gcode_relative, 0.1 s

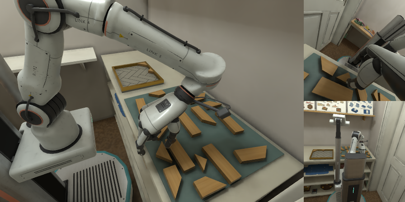R 397 -275 909, -8 1 -100, -100 5 8, 46, tips 21 20 176, 22 113 178, 9 62 105, -14 57 94, -30 56 84. Base. Camera 274 -530 1326, 31 73 -61, 92 -40 0

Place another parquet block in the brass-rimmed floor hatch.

G91 G1 X-0.1 Y0.0 Z-4.0 A0.0 B0.0 C0.0 S46.5
